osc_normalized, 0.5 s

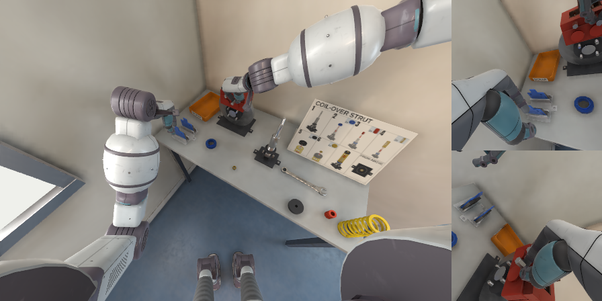R 733 -89 252, 39 -18 -90, 61 79 10, 0, tips 22 49 153, 25 69 155, 9 56 79. L 610 194 221, 0 0 -100, -100 0 0, 12, tips 21 -35 154, 23 -80 155, 8 -55 93. Base. Camera 157 -5 717, 54 -4 -84, -7 -100 0

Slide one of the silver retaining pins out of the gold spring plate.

[-0.127, 0.090, 0.001, 0.000, 0.000, 0.000, 1.00, 0.000, 0.011, -0.006, 0.001, -0.013, -0.009, 0.000, 0.000, 0.000, 0.000, 0.000, 0.000, 0.000, 0.000, 0.000, 0.80, 0.000, 0.000, 0.000, 0.000, 0.000, 0.000, 0.000, 0.000, 0.000, 0.000, 0.000, 0.000]
